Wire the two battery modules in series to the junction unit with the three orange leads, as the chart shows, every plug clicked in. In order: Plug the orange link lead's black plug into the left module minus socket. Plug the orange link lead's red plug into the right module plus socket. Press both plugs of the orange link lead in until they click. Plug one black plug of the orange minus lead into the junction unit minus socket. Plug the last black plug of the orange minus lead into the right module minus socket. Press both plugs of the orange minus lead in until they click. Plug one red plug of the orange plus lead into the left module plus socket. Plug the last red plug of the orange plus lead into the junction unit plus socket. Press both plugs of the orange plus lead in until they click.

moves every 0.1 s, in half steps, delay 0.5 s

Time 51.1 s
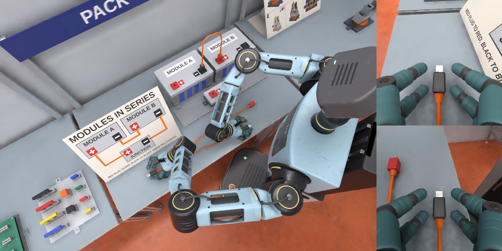C567 R556745350570562535544500410032t519476631i519524631m481525631r481476631e548668387 L447745297430562465455500590033t519524631i519476631m481476631r481524631e491665255

Lm500518496r500482496
Lm500520493r500480493
Lm500520492r500481492
Lm500519492r500481492
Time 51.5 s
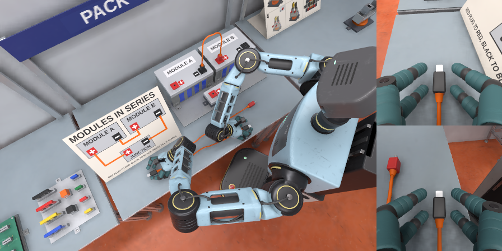C567 R556745350570562535544500410032t519476631i519524631m481525631r481476631e548668387 L448745297430563465456500590033t519524631i519476631m481476631r481524631e491665255

Lm500519492r500481492
hold
Lm500519491r500481491
hold
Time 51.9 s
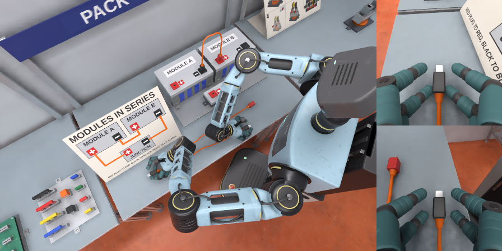C567 R556745350570562535544500410032t519476631i519524631m481525631r481476631e548668387 L447745297430562465456500590033t519524631i519476631m481485630r481515630e491665255

hold
Rm500489501r500511501
Rm500480494r500520494
Rm500480493r500520493
Rm500480492r500520492
Rm500481492r500519492
Rm500481491r500519491
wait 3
R504478502494500512500 L503476500506500491500
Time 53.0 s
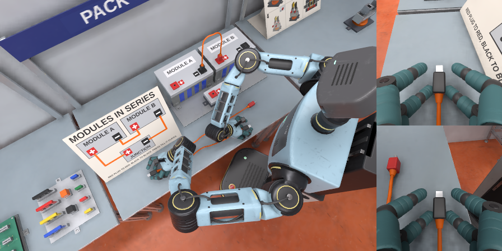C567 R556745350570562535544500410032t519476631i519524631m481515630r481485630e548668387 L447745297430562465456500590033t519524631i519476631m481485630r481515630e491665255

R506454511490500523500 L506454501511500479500
R506428541484500535500 L518434507516498465500
R507416572480498540500 L533428517518498458500
R503416606480498540500 L547434532520496460500
R499426627482496536500 L558446544519496463500
R494432638484496532500 L567454552518496464500
R494436640484494532500 L576458560518496464500e499478518
